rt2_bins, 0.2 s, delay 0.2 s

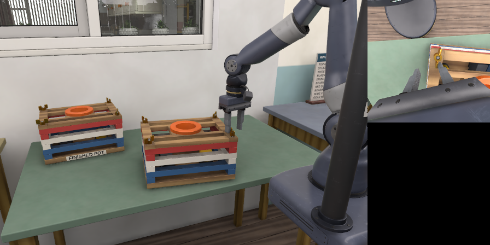R 366 178 186, -1 0 -100, -23 97 0, 46. Base. Camera -453 674 549, 88 -33 -34, -35 -94 0

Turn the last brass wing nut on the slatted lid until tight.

0 115 125 128 129 129 151 148 128 128 128
